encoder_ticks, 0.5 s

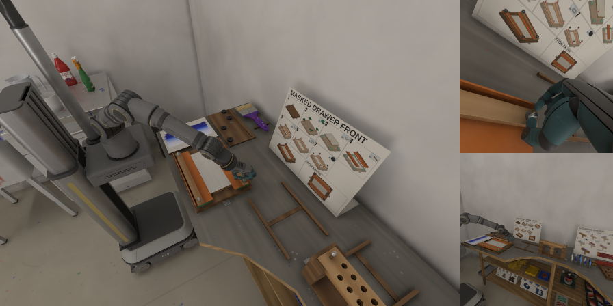R joints 60 49 13 67 10 29 -32, 475 -448 48, 1 0 -100, 87 -50 1, 8, tips 14 25 90, 15 53 92, 6 37 56. Torso joints 513. Base. Camera 228 -887 703, 28 65 -71, 89 -45 -5
2731,2610,2197,2815,2166,2382,1683,8,14,25,90,15,53,92,6,37,56,513,0,0,2048

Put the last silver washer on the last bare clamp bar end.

2596,2485,2132,2921,2125,2406,1836,9,14,24,90,14,55,92,6,37,62,513,0,0,2048
